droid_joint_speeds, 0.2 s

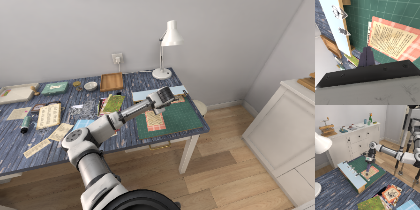R joints -33 73 88 111 -40 -99 1, 787 -145 821, 55 18 -82, -78 -25 -57, 0. Torso joints 585. Camera 248 -24 1380, 69 -21 -70, -29 -96 0

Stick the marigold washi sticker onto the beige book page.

[0.01, -0.03, 0.02, 0.00, 0.03, -0.02, -0.05, 1.00, 0.000]
